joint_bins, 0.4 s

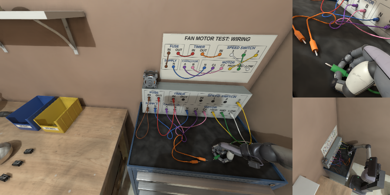R joints 146 63 -9 94 3 -44 -70, 419 -310 962, -24 41 -88, 86 51 0, 1, tips 14 29 90, 16 48 92, 6 36 57, -8 34 51. Torso joints 844. Base. Head 6 38. Camera 137 6 1530, 79 8 -61, 10 -100 0

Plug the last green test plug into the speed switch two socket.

152 119 114 133 129 121 136 0 128 121 132 127 133 131 128 129 125 128 129 126 128 128 128 128 128 128
